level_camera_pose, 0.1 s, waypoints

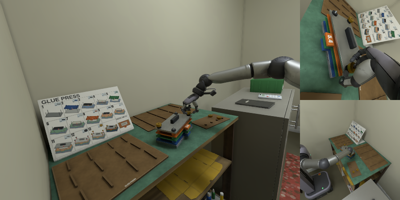R 197 275 709, 0 100 0, -100 0 -7, 18, tips 14 18 90, 14 61 91, 5 36 62, -8 34 56. Base. Camera 366, -2 24 97, 100 10 0
R549569427500600500400500493018t500500500i500500500m500500500r500500500 B500500500

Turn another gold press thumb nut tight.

R549569432500600500400500494018t499500500m500501499
